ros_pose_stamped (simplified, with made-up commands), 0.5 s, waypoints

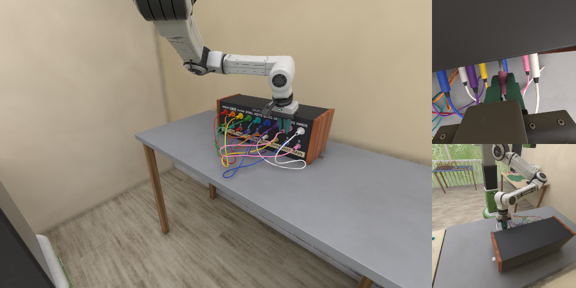R 744 -129 983, 33 -2 -94, -7 -100 0, 12. Base. Camera 18 -404 1289, 67 59 -45, 65 -76 -3
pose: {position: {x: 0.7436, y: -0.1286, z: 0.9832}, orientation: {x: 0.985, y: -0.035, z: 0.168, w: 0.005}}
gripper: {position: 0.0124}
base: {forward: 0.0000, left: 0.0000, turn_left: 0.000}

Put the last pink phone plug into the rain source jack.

pose: {position: {x: 0.7733, y: -0.1302, z: 0.9834}, orientation: {x: 0.985, y: -0.034, z: 0.170, w: 0.005}}
gripper: {position: 0.0004}
base: {forward: -0.0001, left: 0.0000, turn_left: 0.000}
